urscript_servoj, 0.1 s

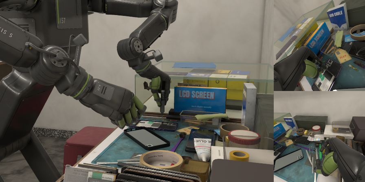R joints 106 86 -145 124 31 -6 92, 370 -243 135, 0 65 -76, 100 0 0, 16, tips 17 25 107, 17 69 108, 6 44 74, -10 40 66, -21 39 59. L joints 84 13 -118 113 -122 103 -12, 385 93 93, 10 0 -100, -51 -86 -5, 2, tips 17 -34 124, 16 -56 126, 6 -45 62, -10 -44 55, -20 -38 54. Torso joints 449. Base. Camera 609 -901 349, -29 93 -21, 95 30 -1
servoj([1.8437, 1.4960, -2.5361, 2.1579, 0.5476, -0.0996, 1.5988]) # right
rq_move(213) # right
set_thumb([0.017, 0.025, 0.107]) # right
set_index([0.017, 0.069, 0.108]) # right
set_middle([0.006, 0.044, 0.074]) # right
set_ring([-0.010, 0.040, 0.066]) # right
set_little([-0.021, 0.039, 0.059]) # right
servoj([1.4743, 0.2207, -2.0662, 1.9742, -2.1249, 1.8049, -0.2125]) # left
rq_move(251) # left
set_thumb([0.017, -0.034, 0.124]) # left
set_index([0.016, -0.056, 0.126]) # left
set_middle([0.006, -0.045, 0.062]) # left
set_ring([-0.010, -0.044, 0.055]) # left
set_little([-0.020, -0.038, 0.054]) # left
set_torso([0.449])
set_base([0.000, 0.000, 0.0000])

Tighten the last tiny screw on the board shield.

servoj([1.8123, 1.4945, -2.5077, 2.1564, 0.5224, -0.0996, 1.6220]) # right
rq_move(212) # right
set_middle([0.006, 0.044, 0.073]) # right
set_little([-0.021, 0.040, 0.059]) # right
servoj([1.4525, 0.1517, -2.0019, 1.7576, -1.8286, 1.8585, 0.0669]) # left
rq_move(255) # left
set_thumb([0.018, -0.052, 0.118]) # left
set_index([0.020, -0.036, 0.118]) # left
set_little([-0.020, -0.038, 0.055]) # left
set_torso([0.451])
set_base([0.000, 0.000, 0.0001])
